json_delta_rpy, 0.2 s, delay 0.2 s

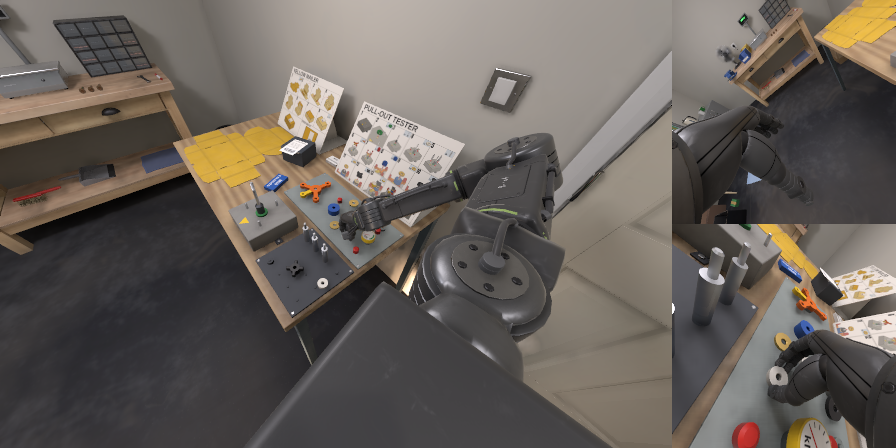R 388 -432 13, 1 0 -100, 94 -34 0, 23, tips 12 20 105, 20 56 106, 5 57 105, -8 33 54, -18 33 49. L 501 202 342, 0 0 -100, -100 0 0, 81, tips 13 10 103, 18 -89 104, 3 -90 105, -11 -90 102, -24 -88 86. Base. Head -48 49. Camera 104 -59 593, 44 -49 -75, -74 -67 0

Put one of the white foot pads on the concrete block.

{"right": {"position": {"x": 0.2, "y": 0.0, "z": 15.4}, "grip": 0.10, "index": {"index_x": -0.7, "index_y": -1.2, "index_z": 0.1}, "ring": {"ring_x": 0.1, "ring_y": -0.1, "ring_z": -1.1}, "little": {"little_x": -0.1, "little_y": 0.0, "little_z": -1.0}}, "left": {"position": {"x": 0.4, "y": -0.4, "z": -0.1}}}
